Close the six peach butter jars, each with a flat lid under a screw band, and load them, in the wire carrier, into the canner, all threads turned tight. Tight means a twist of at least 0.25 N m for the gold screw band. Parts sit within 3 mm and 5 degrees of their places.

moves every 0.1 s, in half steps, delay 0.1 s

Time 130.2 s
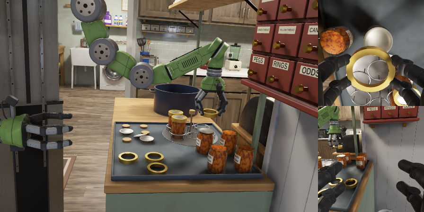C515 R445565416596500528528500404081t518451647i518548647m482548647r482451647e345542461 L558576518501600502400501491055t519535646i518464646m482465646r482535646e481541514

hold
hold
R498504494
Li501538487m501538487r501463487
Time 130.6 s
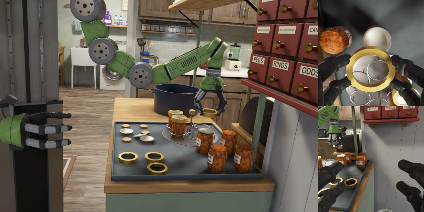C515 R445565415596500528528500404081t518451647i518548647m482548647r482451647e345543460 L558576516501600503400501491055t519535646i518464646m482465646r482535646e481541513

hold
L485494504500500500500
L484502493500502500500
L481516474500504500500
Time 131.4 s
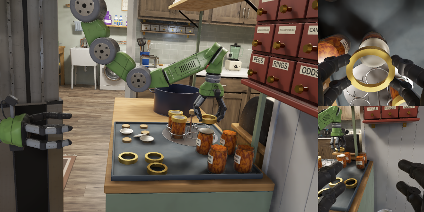C515 R445565415596500528528500404081t518451647i518548647m482548647r482451647e345542460 L557581511501600503400501494055t519535646i518464646m482465646r482535646e479545511

Li501538487m501538487r501463487
Li501538487m501538487r501463487
Li501538487m501538487r501463487
Li501538487m501538487r501463487
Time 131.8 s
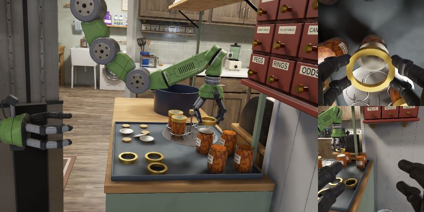C515 R445565416596500528528500404081t518451647i518548647m482548647r482451647e345542460 L556582510501600502400501495055t519535646i518464646m482465646r482535646e479546511

L489498499501498502500i501538487m501538487r501463487
L486508499498492501500i501538487m502538487r502463487
L485516497497490503500i502538487m502538487r502463487
R494500499 L486514499497494503500i502538487m502538487r502463487
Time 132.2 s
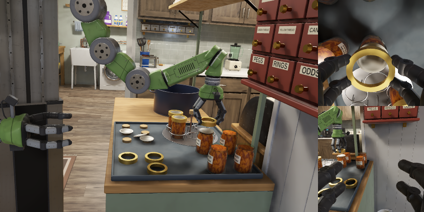C515 R445565415596500528528500404081t518451647i518548647m482548647r482451647e345542460 L556585510500600501400500491055t519535646i518464646m482465646r482535646e478547511

L488510502i502538487m502538487r502463487
L490512503i502538487m502538487r502463487
L490514500i502538487m502538487r502463487
L490510500i502538487m502538487r502463487
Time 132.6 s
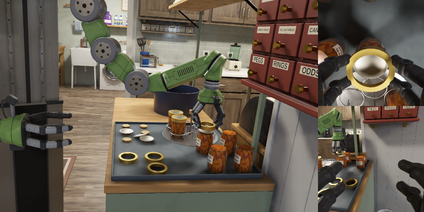C515 R445565416596500528528500404081t518451647i518548647m482548647r482451647e345542460 L556588510500600500401500490055t519535646i518464646m482465646r482535646e478548511

L491504502i502538487m502538487r502463487
L491504502i502538487m502538487r502463487
L491506502i502538487m502538487r502463487
L491506502i502538487m502538487r502463487
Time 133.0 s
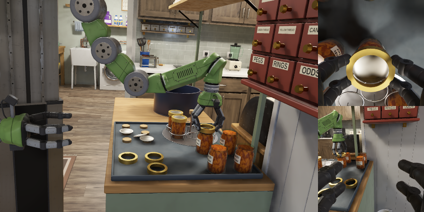C515 R445565415596500528528500404081t518451647i518548647m482548647r482451647e345542460 L556591510499600500401499490055t519535646i518464646m482465646r482535646e477549511

L491506502i502538487m502538487r502463487
L490506500i502538487m502538487r502463487
L490504500i502538487m502538487r502463487
Li502538487m502538487r502463487
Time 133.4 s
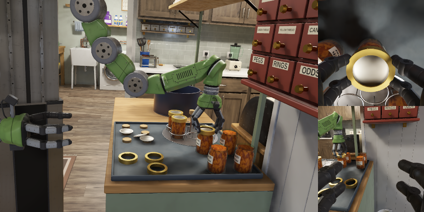C515 R445565416596500528528500404081t518451647i518548647m482548647r482451647e345542460 L556592510500600500401500490055t519535646i518464646m482465646r482535646e477549511

Li502538487m502538487r502463487
Li502538487m502538487r502463487
Li502538487m502538487r502463487
L491502502501504502500i502538487m502538487r502463487
R496502498 L491502502501520502500i502538487m502538487r502463487
L490504500501542502500i502538487m502538487r502463487
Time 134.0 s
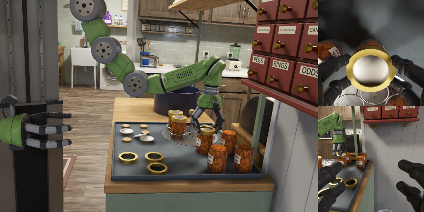C515 R445565415596500528528500404081t518451647i518548647m482548647r482451647e345542460 L556592510500600500400500493055t519535646i518464646m482465646r482535646e477549512

L490504500501574502500i502538487m502538487r502463487
L490504500501600502500i502538487m502538487r502463487
L490504500500612500500i502538487m502538487r502463487
L490504500501616502500i502538487m502538487r502463487
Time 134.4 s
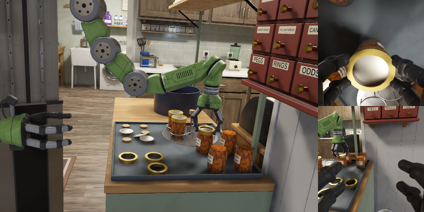C515 R445565416596500528528500404081t518451647i518548647m482548647r482451647e345542460 L556593510500600500408500540055t519535646i518464646m482465646r482535646e477549511

L490504500501616502500i502538487m502538487r502463487
L490504500501616502500i502538487m502538487r502463487
L488504502501616502500i502538487m502538487r502463487
L488504502501618502500i502538487m502538487r502463487
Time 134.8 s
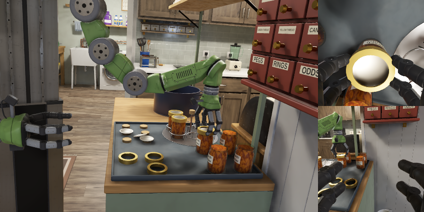C515 R445565415596500528528500404081t518451647i518548647m482548647r482451647e345542460 L556593509500600500481500598055t519535646i518464646m482465646r482535646e476548511

L490504503500618503500i502538487m502538487r502463487
L491504502501616502500i502538487m502538487r502463487
L491504502500616500500i502539487m502538487r502463487
L491504502500616500500i502538487m502538487r502463487
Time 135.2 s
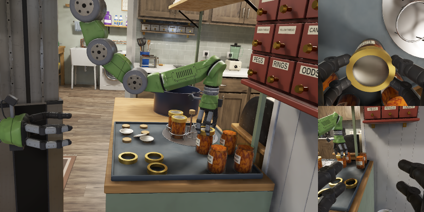C515 R445565415596500528528500404081t518451647i518548647m482548647r482451647e345542460 L556593509500600500553500584055t519535646i518464646m482465646r482535646e476547511

L491504502501616502500i502538487m502538487r502463487
L491504502501616502500i502539487m502538487r502463487
L491504502501616502500i502538487m502538487r502463487
L491504502498616501500i502538487m502538487r503463487
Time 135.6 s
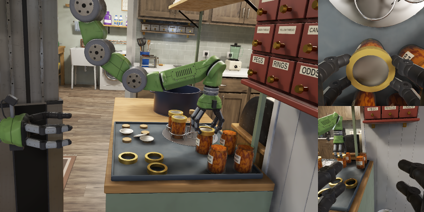C515 R445565415596500528528500404081t518451647i518548647m482548647r482451647e345542460 L556593509500600501600500504055t519535646i518464646m482465646r482535646e475545511

L491504502498618501500i503538487m503538487r503463487
L493504501501618502500i503539487m503538487r503463487
L493506501501616502500i503538487m503538487r503463487
L493506501500614503500i503539487m503538487r503463487
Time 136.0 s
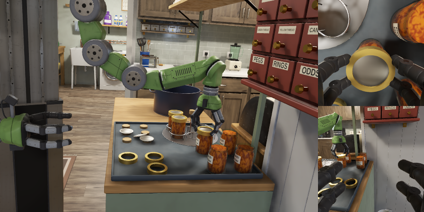C515 R445565416596500528528500404081t518451647i518548647m482548647r482451647e345542460 L556593510500600501567501426055t519535646i518464646m482465646r482535646e475543511

L492506499498614501500i503539487m503538487r503463488
L492506499500608500500i503539487m503538487r503463488
L492504499501582502500i503538487m503538487r503463487
L492504499501554502500i503538487m503538487r503463487
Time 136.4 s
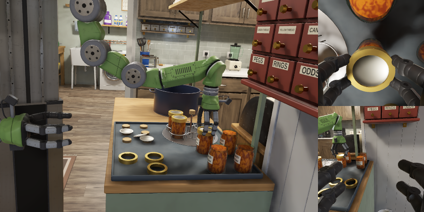C515 R445565416596500528528500404081t518451647i518548647m482548647r482451647e345542460 L556593510500600500502500400055t519535646i518464646m482465646r482535646e474541512

L490506500501526502500i503538487m503538487r503463487
Li503538487m503538487r503463488
Li503538487m503538487r503463488
Li503538487m503538487r503463488
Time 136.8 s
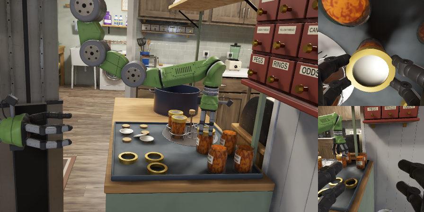C515 R445565415596500528528500404081t518451647i518548647m482548647r482451647e345542460 L556593510500600501478501403055t519535646i518464646m482465646r482535646e474540512

Rt500496500i500504500m500504500r500497500 L490504498501498502500i503538487m503538487r503463487
Rt500491500i500509500m500510500r500491500 L487500490501486502500i503538487m503538487r503463487
Rm500509500 L482494481500468500500i503538487m503538487r503463487
L472482466500440500500i503538487m503538487r503463487
L467470454500416500500i503539487m503538487r503463487
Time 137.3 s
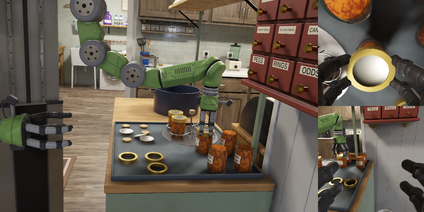C515 R445565416596500528528500404095t518444647i518555647m482555647r482445647e345542460 L554593508500600500490500401055t519535646i518464646m482465646r482535646e473541511

L465462448500402500500t499473492i503538487m503538487r503463488
L464460447500398500500i503538487m503538487r503463488
L463460445502398499500i503538487m503538487r503463488
L463462445501398502500i503538487m503538487r503463487
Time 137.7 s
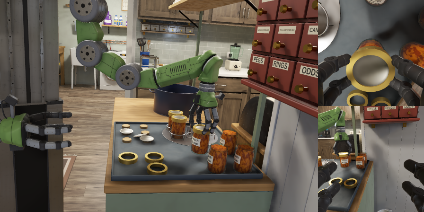C515 R445565415596500528528500404098t518442647i518557647m482557647r482443647e345542460 L548587497500600500556500417055t519535646i518464646m482465646r482535646e470542507

L464462444500398500500i503538487m503538487r503463487e522488482
R498502501 L464464444500396500500i503538487m503538487r503463487
R508502506 L461464444500396500500i503538487m503538487r503463487
R526506515 L463462445500398500500i503538487m503538487r503463488
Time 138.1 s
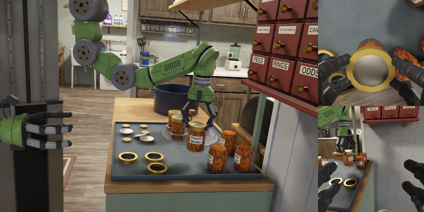C515 R446565416596500528528500404098t518442647i518557647m482557647r482442647e345542460 L541579483500600501599500490055t519535646i518464646m482465646r482535646e466542502

R550514529 L463462445500398500500i503538487m503538487r503463488
R570522541 L461464444498398501500i503538487m503538487r503463487
R582530546 L460464439498396501500i503538487m503538487r503463487
R586532548 L461464444498396501500i503538487m503538487r503463487
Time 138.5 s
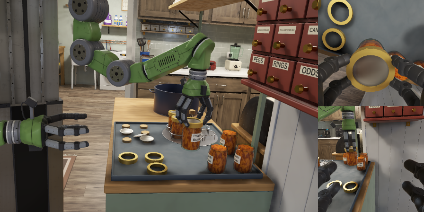C515 R456568422596500528528500404098t518442647i518557647m482557647r482442647e346544459 L535572473501600501584499554055t519535646i518464646m482465646r482535646e464537498

R589530548500502500500 L461464444498398501500i503538487m503538487r503463488
R591524547 L463466445498398501500i503538487m503538487r503463488
R592514546498502501500 L463464445500398500500i503538487m503538487r503463488
R592506543 L464464447500400500500i503538487m503538487r503463487
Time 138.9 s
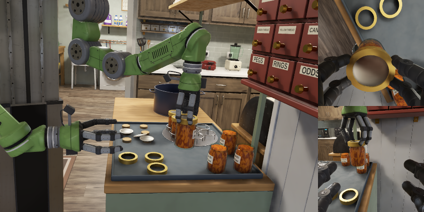C515 R480574433596499528528500404098t518442647i518557647m482557647r482442647e356548453 L527564459500600501512499599055t519535646i518464646m482465646r482535646e460528493

R590502540 L467470454500412500500i503538487m503538487r503463487
R580500535e562498488 L472476463500428500500i503538487m503538487r503463488e515456490
R559498524 L480482475500450500500i503538487m503538487r503463488e518466493
R534498513 L486488486499470498500i503538487m503538487r503463488e525492495
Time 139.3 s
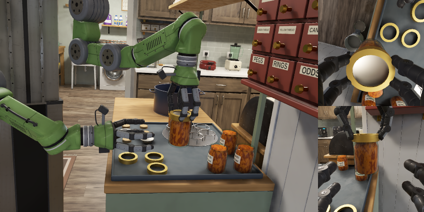C515 R497575440596500527527500404098t518442647i518557647m482557647r482442647e365549451 L522559450499600501457499590055t519535646i518464646m482465646r482535646e459522491

R512500505 L489492493i503538487m503538487r503463488
Li503538487m503538487r503463488
L494496502498500501500i503538487m503538487r503463488
R494500499 L494498502i503538487m503538487r503463488
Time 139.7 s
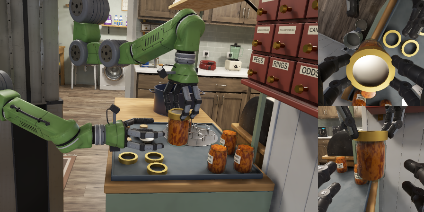C515 R502574442596500527527500404098t518442647i518557647m482557647r482442647e369550450 L521558448500600501446499584055t519535646i518464646m482465646r482535646e458520490

L494498502500500500500i503538487m503538487r504463488
Li503538487m504538487r504463488
Li504538487m504538487r504463488
Li504538487m504538487r504463488
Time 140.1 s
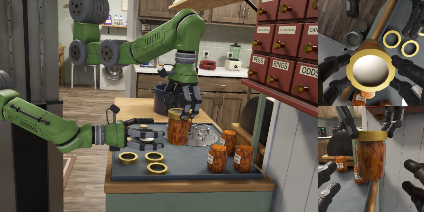C515 R502574442596500527527500404098t518442647i518557647m482557647r482442647e369550450 L521558448499600500446499584055t519535646i518464646m482465646r482535646e458520490

R494500499 L491498502i504538487m504538487r504463488
Li504538487m504538487r504463488
Li504538487m504538487r504463488
Li504538487m504538487r504463488
Rt500502500m500499500 Li504538487m504538487r504463488
R507500502t500507500i500496500m500495500r500504500 Li504538487m504538487r504463488
R526498507 Li504538487m504538487r504463488
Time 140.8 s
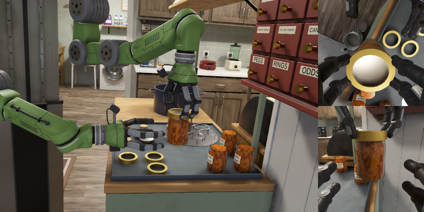C515 R503575442596500527527500404097t518443647i518557647m482557647r482442647e370550450 L521558448499600500446499584055t519535646i518464646m482465646r482535646e458520490

R546496514t500504500m500495500r500505500e585462487 Li504538487m504538487r504463488e527504498
R556498518i500496500m500495500r500505500 Li504538487m504538487r504463488
R552496516i500496500m500495500r500505500 Li504538487m504538487r504463488
R537500514t500501500i500496500m500495500r500505500 Li504538487m504538487r504463488
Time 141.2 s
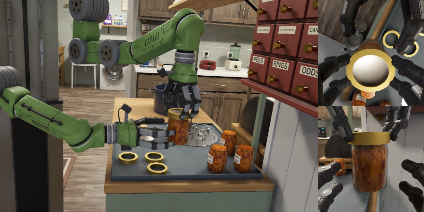C515 R513574445596499527527500404088t518449647i518553647m482552647r482447647e379546448 L521558448500600500446500584055t519535646i518464646m482465646r482535646e458520490

R519496508t500503500i500496500m500495500r500505500 Li504538487m504538487r504463488
R504498505i500496500m500495500r500505500 Li504538487m504538487r504463488
R496498501t500504500i500496500m500495500r500505500 Li504538487m504538487r504463488
Rt500503500i500496500m500495500r500505500 Li504538487m504538487r504463488
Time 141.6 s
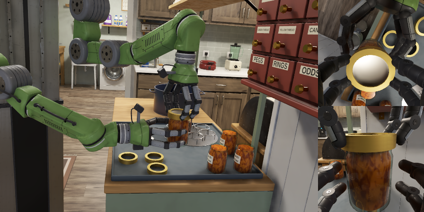C515 R519574447596500527527500404080t518451647i518547647m482545647r482454647e386545448 L521558448499600500446499584055t519535646i518464646m482465646r482535646e458520490

R494498499t500503500i500495500m500495500r500505500 Li504538487m504538487r504463488
Rt500503500m500495500r500505500 Li504538487m504538487r504463488
Rt500504500i500495500m500495500r500500499 L496500501500514500500i504538487m504538487r504463488
Rt500504500i500495500m500495500r500499500 L494498502500536500500i504539487m504538487r504463488
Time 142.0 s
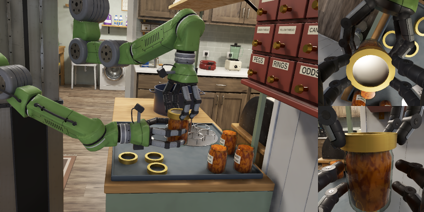C515 R520574447596500527527500404072t518455647i518543647m482540647r482457647e386544448 L521558448499600500447500585055t519535646i518464646m482465646r482535646e458520490

Rt500505500i500495500m500499500r500499500 L494498502502564499500i504538487m504538487r504463488
Rt500501500i500495500m500501500 L493498501500590500500i504538487m504538487r504463488
Ri500495500 L493498501500604500500i504538487m504538487r504463488
Ri500499500m500499500r500501500 L494496502500606500500i504539487m504538487r504463488e524494501
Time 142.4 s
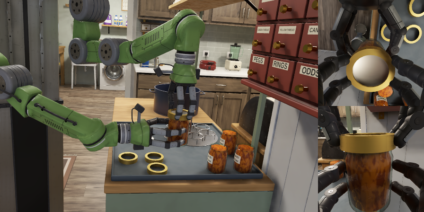C515 R520574447596500527527500404065t518457647i518538647m482538647r482456647e386544448 L521558448499600500488500599055t519535646i518464646m482465646r482535646e458518491

Rt500513498i500484497m500483497r500517498 L494496502500608500500i504539487m504538487r504463488
Rt500524496i500470492m500468492r500532494 L496498501500608500500i504538486m504538487r504463487e526498500
Rt500531493i500461487m500461487r500541489 L496498501500608500500i504539486m504538487r504463487
L494498502500608500500i504539487m504538487r504463488e527502498
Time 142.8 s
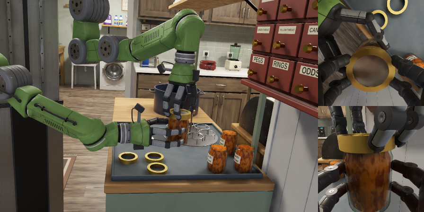C515 R520574447596500527527500404061t518458646i518536647m482536646r482458646e386545448 L521558448499600500571500570055t519535646i518464646m482465646r482535646e457516491

Rt500529493e536486499 L494496502500608500500i504539487m504538487r504463488e527508498
L493496501500608500500i504539487m504538487r504463488e527506498
L493496501500608500500i504539487m504538487r504463488
L494498502500608500500i504538486m504538487r504463487e526498500
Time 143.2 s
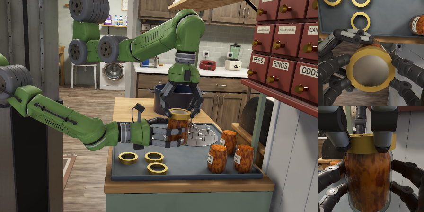C515 R520574447596500527527499404061t518459646i518536647m482536646r482459646e386544448 L521558448499600500600501496055t519535646i518464646m482465646r482535646e457516491

L494498502500590500500i504538486m504538487r504463487
Re536490499 L494496502500566500500i504538487m504538487r504463488e527506498
L494496502500550500500i504538487m504538487r504463488
L494496502500544500500i504538487m504538487r504463488
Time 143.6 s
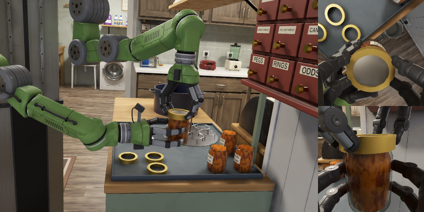C515 R520574447596500527527499404061t518459646i518536647m482536646r482459646e386544448 L521558448499600500580501439055t519535646i518464646m482465646r482535646e457517491

Re536490499 L494496502502544499500i504538486m504538487r504463487e527502498
L494496502502544499500i504538486m504538487r504463487
L494498502500544500500i504538486m504538487r504463487
L494496502500546500500i504538487m504538487r504463488
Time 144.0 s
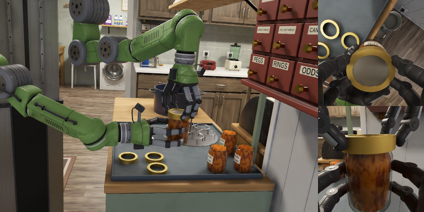C515 R520574447596500527527500404061t518459646i518536647m482536646r482459646e386544448 L521558448499600500555501417055t519535646i518464646m482465646r482535646e457517491

L494496502502546499500i504538487m504538487r504463488
L494496502502544499500i504538487m504538487r504463488
L494496502500544500500i504538486m504538487r504463487
L494496502501544502500i504538486m504538487r504463487
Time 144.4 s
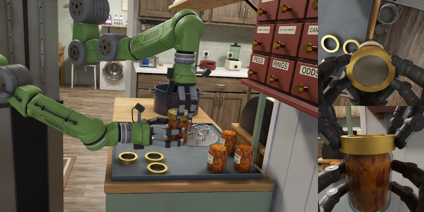C515 R520574447596500527527500404061t518459646i518536647m482536646r482459646e386544448 L521558448499600500524500403055t519535646i518464646m482465646r482535646e456515491

L496490501502544499500i504538487m504538487r504463488
R493490498500500497500 L497484500499546496500i504538486m504537487r504463487
L500478500498540494500i504538486m504537487r504463487
R493492501499498498500 L495490504500482497500i504538486m504537487r504463487
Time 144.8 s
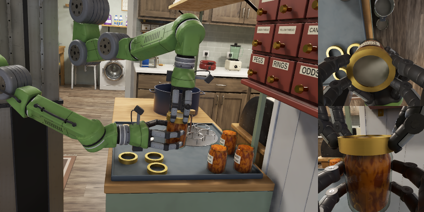C515 R519576447597502526526501403061t518458646i518535646m482535646r482458646e385545448 L520561448497600502496502400055t519535646i518464646m482465646r482535646e457514491

Ri500464488m500464489 L497488503i504538486m504537487r504462487
Li504538487m504537487r504463488
Ri500462487m500462487r500538490 Li504538487m504538487r505463488
Li504538487m504538487r505463488
